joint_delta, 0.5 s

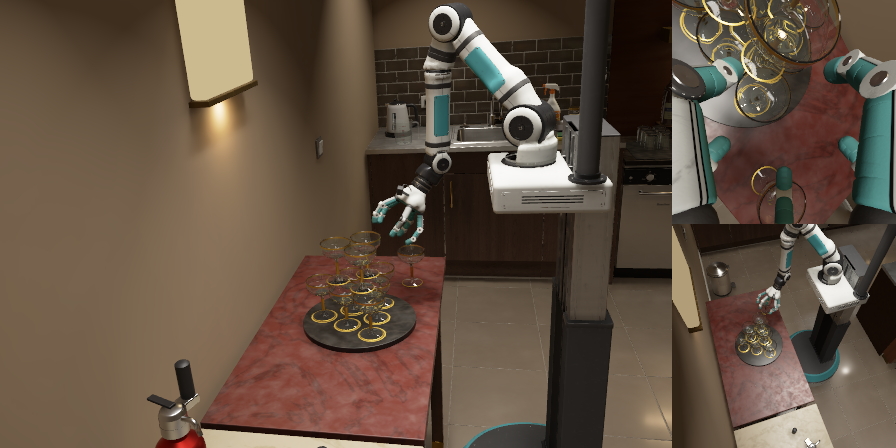R joints 26 34 144 -53 -38 110, 456 -59 260, 57 26 -78, 18 -96 -19, 112, tips 0 -64 147, 61 -20 146, 38 52 147, -37 52 147, -60 -19 147. Torso joints 981. Camera 247 1717 954, 20 -92 -35, -98 -18 -8

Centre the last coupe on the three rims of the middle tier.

R655558504569478424499i499500500m500500500r500500500l500500500
